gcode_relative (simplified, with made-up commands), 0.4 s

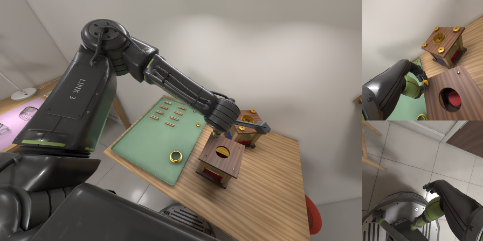R -64 -312 445, 37 52 -77, -37 -67 -64, 96, tips 15 -12 123, 21 106 124, 4 106 125, -13 107 122, -28 104 102. L 415 -18 1027, 0 0 -100, -100 2 0, 9, tips 13 -35 123, 24 -58 124, 6 -60 124, -10 -42 56, -22 -41 51. Base. Head 19 48. Camera 93 24 1424, 63 22 -74, 32 -95 0

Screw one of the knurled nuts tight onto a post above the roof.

T2 G91 G1 X0.5 Y-2.4 Z-1.0 A0.0 B0.0 C0.0 S0.6
